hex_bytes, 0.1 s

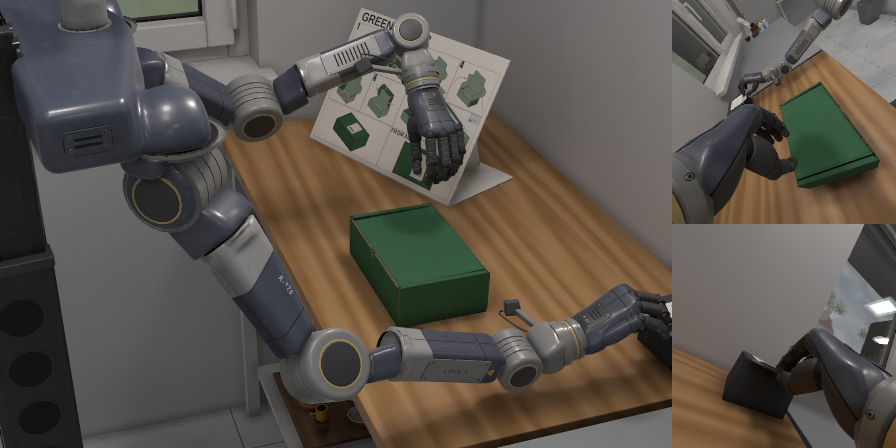R 465 887 1256, 83 46 31, 46 -89 8, 0, tips 14 41 123, 18 52 125, 4 54 125, -13 53 122, -27 50 109. L 148 803 1576, -4 99 -11, -39 9 92, 34, tips 15 -23 124, 21 -71 126, 4 -71 125, -13 -72 122, -27 -74 109. Base. Camera 1769, 0 50 87, 100 0 0

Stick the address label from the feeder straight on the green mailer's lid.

8078517BF8118017FDFF8800800800800800800800800800800800800800800800800800800800800800A73800800800800800800800800800800800800800800800800800800
